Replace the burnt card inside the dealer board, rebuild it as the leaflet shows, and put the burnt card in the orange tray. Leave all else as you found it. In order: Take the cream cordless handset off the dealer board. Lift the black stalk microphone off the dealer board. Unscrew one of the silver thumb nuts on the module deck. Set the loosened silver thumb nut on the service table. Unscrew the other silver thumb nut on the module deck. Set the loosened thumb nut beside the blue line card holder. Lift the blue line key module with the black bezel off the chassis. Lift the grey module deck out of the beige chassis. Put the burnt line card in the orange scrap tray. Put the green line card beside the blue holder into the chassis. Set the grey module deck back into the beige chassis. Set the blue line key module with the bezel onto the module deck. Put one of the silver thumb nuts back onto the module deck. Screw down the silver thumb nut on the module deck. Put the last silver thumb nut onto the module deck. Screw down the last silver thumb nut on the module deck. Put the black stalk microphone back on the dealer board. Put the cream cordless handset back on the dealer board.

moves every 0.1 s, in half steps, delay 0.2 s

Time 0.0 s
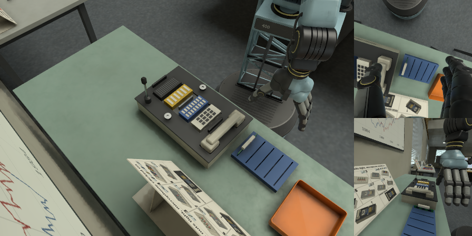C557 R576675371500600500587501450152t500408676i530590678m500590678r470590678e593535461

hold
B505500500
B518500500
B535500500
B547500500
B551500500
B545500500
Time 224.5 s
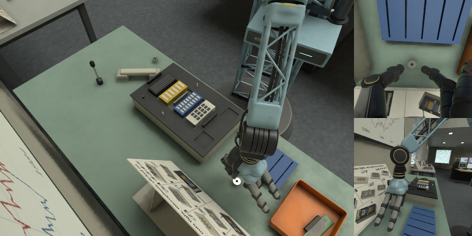C557 R543709323500600499570499429042t500466676i530622659m500531678r470623659e562562407

R498520502t500501500i500502498m500499500r500502498
R498530502t500501500m500498500
R498534502i500504496m500501500
R500528502r500503497
R500516502m500501500
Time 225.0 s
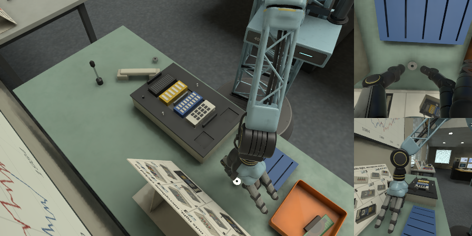C557 R543714324500600500570499429038t500468676i530622660m500529678r470623659e561565405

hold
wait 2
Rt500503500i500503497m500497500r500502498
Rt500504500m500496500
Rt500504500m500496500
Rt500504500i500503497m500496500r500503497
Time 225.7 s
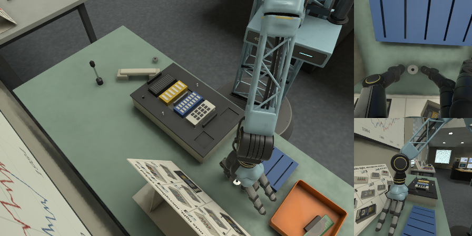C557 R543716324500600499570499429036t500469675i530622660m500528678r470622660e561566404

Rt500504500m500496500
Rt500504500m500496500
Rt500504500m500496500
Rt500504500m500496500
Rt500501500m500498500
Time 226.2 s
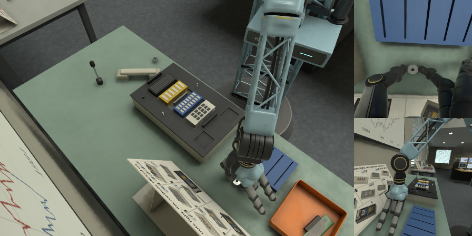C557 R543716324500600499570499429024t500475676i530621661m500522678r470621661e561566404

Rt500505498i500502498m500491497r500502499
Rt500509497i500498502m500485494r500497502
Rt500510496i500494505m500483493r500493505
Rt500511496i500492506m500483493r500492506
Ri500492506m500484494r500492506
Ri500494504r500492505
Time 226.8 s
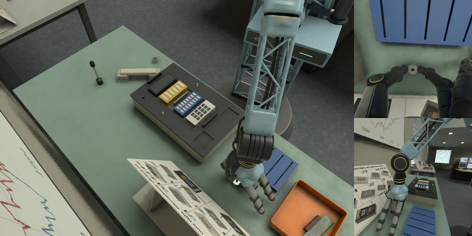C557 R543716324500600499570499429020t500477675i530615665m500520677r470615664e561566404

Ri500495504r500492505
Ri500496503r500492505
Ri500495503r500492505
Ri500498501r500492505
Ri500503498r500507496
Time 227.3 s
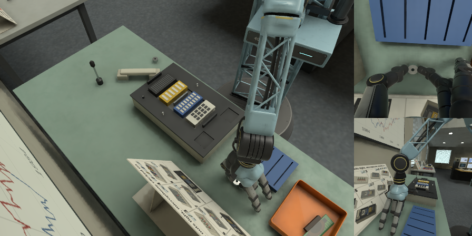C557 R543716324500600499570499429020t500477675i530607671m500520677r470604672e561566404

Ri500507496r500507496
Ri500506496r500507496
Rr500507495
Ri500503498r500507495
Ri500503498r500507495
